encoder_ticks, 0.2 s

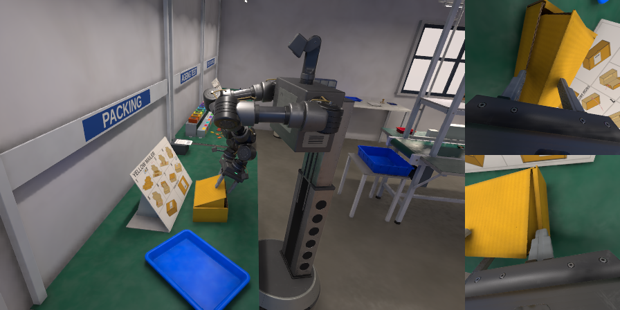R joints 82 5 -119 117 -63 -45 19, 416 -40 91, 37 18 -91, 3 -98 -18, 0. L joints 92 -6 -133 124 -72 -43 133, 414 90 113, 47 0 -88, 88 -1 47, 60. Torso joints 834. Base. Camera 611 1115 774, -20 -89 -42, -98 18 8
2981,2108,690,3382,1330,1541,2258,0,3094,1975,537,3462,1232,1560,3561,60,834,0,0,2048

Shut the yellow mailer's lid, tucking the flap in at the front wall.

2966,2112,684,3360,1345,1546,2229,0,3097,2080,605,3412,1348,1729,3334,71,835,0,0,2048
